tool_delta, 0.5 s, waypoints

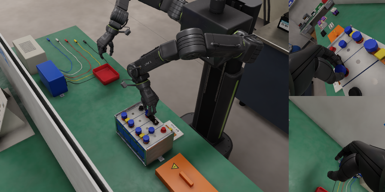R -186 787 1073, 0 100 0, -80 0 -61, 21, tips 13 16 105, 13 62 105, 5 36 62, -8 34 56, -18 33 50. L 16 900 806, 0 100 -1, -59 0 81, 19, tips 12 -23 104, 21 -53 105, 4 -56 106, -8 -36 47, -18 -35 43. Base. Camera 1055, 0 71 71, 100 0 0

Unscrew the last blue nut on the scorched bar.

R500500500t500500500i501500500m500500499r500500500l500500500 L499500494499499573504t500503500i500498501m500497500r500501500l501501501 B500500500
